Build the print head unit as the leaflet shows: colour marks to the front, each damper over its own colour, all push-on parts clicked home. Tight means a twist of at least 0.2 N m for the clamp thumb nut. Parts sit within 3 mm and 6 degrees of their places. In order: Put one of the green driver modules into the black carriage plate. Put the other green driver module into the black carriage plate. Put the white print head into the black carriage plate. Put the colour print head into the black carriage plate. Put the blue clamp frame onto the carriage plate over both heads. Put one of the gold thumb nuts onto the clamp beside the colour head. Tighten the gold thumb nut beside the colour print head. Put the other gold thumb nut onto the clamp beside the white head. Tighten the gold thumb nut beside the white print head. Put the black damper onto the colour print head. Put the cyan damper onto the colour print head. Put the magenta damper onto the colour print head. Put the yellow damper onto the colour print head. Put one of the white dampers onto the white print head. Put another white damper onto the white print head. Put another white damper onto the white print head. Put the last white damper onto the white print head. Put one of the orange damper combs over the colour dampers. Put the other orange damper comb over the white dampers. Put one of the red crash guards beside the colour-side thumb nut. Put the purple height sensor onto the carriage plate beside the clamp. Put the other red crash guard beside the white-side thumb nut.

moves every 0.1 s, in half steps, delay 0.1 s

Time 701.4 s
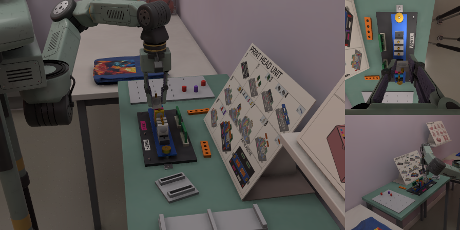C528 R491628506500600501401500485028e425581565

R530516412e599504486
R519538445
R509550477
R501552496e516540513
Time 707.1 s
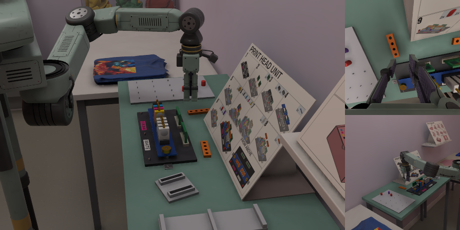C528 R519644552500600499504499400032e431591568

R538544526502466498500
R516546509502486498500
R504530501
R502512498500500500500
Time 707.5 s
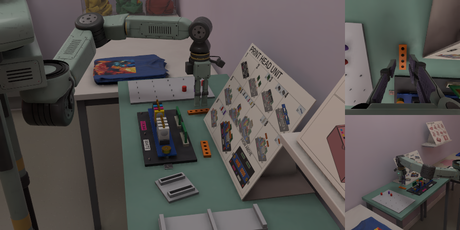C528 R524653556500600500520500402032e435594569

hold
hold
R500514500
R500526500500498498500
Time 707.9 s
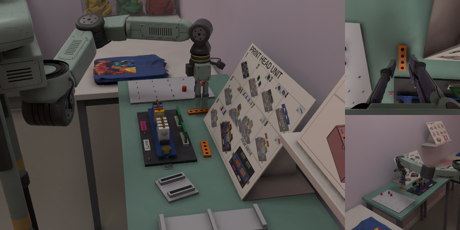C528 R524654555500600500520500402032e435594569

R500532500
R500528500500500500480
R500518500
R500506500
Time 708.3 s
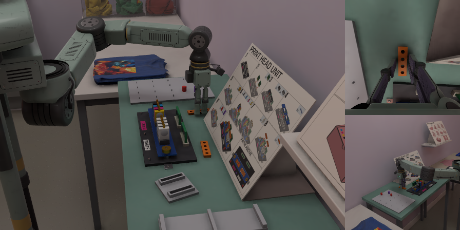C528 R524659555500600500521500402024e435597569

hold
hold
R495476505500506500500
R487452512500516500500
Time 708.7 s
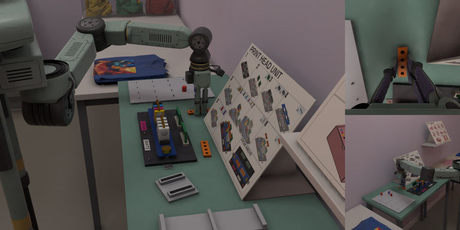C528 R524658556500600500519500402021e434596569

R472446519500536500500
R457458520500556500500
R450468504500564500500
R448468483500566500500
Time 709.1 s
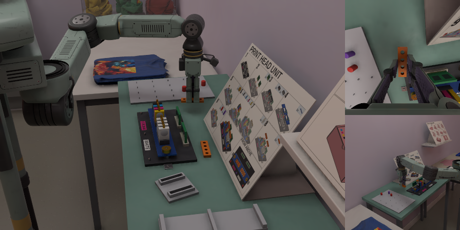C528 R516648559501600500483500401021e426594570

R450468465500568502500
R450466455500570502500
R450468445500568502500
R451468439500568502500
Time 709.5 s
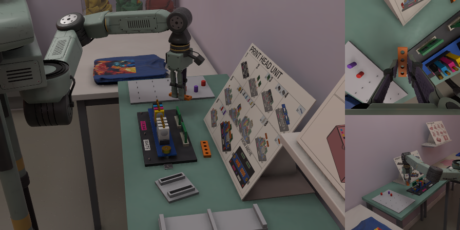C528 R505641550501600500438501422021e418594570

R452468437500568502500
R450466435500568502500
R450468435500568502500e475480493
R453474439498564502500e477478491
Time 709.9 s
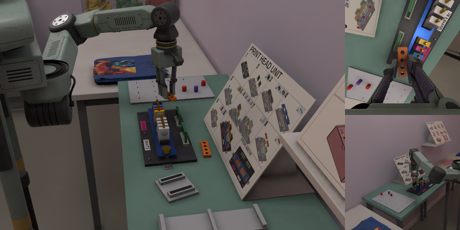C528 R495634536501600501408501461021e413592570

R465494454498548502500
R481518474498526502500
R494520489498512502500
R499510496
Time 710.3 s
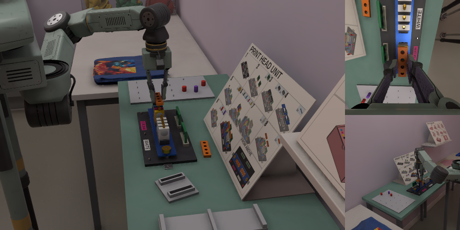C528 R489635530500600500401500485021e410593570

hold
hold
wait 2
R500504500500502500500
R500508498
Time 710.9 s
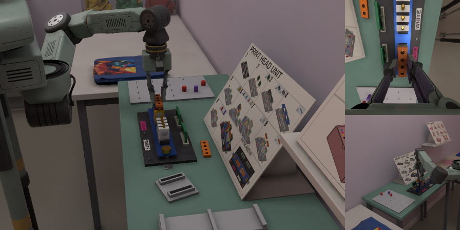C528 R489636530500600500401500485021e411594570

R500510498
R502508500
R500508500
R500510500
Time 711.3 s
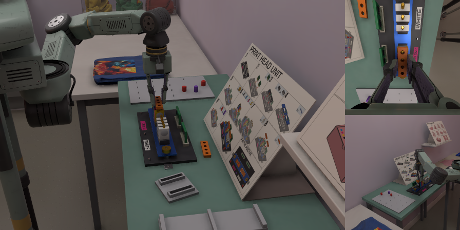C528 R490638529500600500401500486021e411595570

R500510500
R500510500
R500510500
R500510500
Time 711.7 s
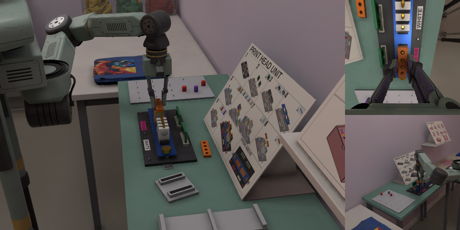C528 R490640529500600500401500486021e411596570

R500500500
R500498500
hold
hold
